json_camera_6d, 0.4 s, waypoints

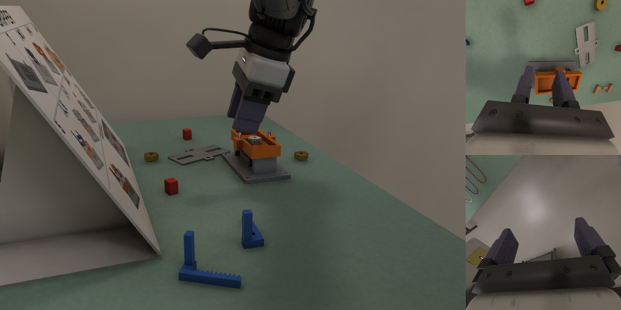R 413 -247 537, -12 96 25, 15 -23 96, 94. L 16 -57 639, -29 85 43, -18 -49 85, 34. Base. Camera 264, 1 -94 -33
{"right": {"position": [0.413, -0.247, 0.537], "rotation": [-0.982, -0.155, 0.110, 0.145, -0.234, 0.961], "gripper": 0.094}, "left": {"position": [0.016, -0.057, 0.639], "rotation": [-0.939, -0.172, -0.297, -0.179, -0.493, 0.852], "gripper": 0.034}, "base": [0.000, 0.000, 0.000]}

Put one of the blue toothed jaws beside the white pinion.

{"right": {"position": [0.414, -0.247, 0.537], "rotation": [-0.982, -0.154, 0.111, 0.146, -0.235, 0.961], "gripper": 0.094}, "left": {"position": [-0.019, -0.009, 0.496], "rotation": [-0.956, -0.280, -0.086, 0.062, -0.480, 0.875], "gripper": 0.034}, "base": [0.000, 0.000, 0.000]}
